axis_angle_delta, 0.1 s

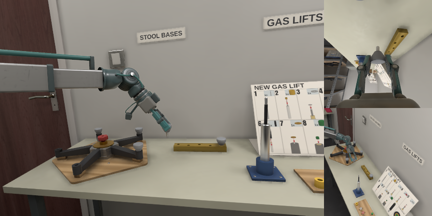R 199 -812 144, -21 -54 -81, 93 -37 0, 37. Base. Camera -498 -563 343, 93 -32 -17, -33 -94 -7

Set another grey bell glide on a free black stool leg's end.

position: 0.1 7.3 0.1; rotation: 0.00 0.00 -1.00 5.5; gripper: 0.0
base: 0.0 0.0 0.0
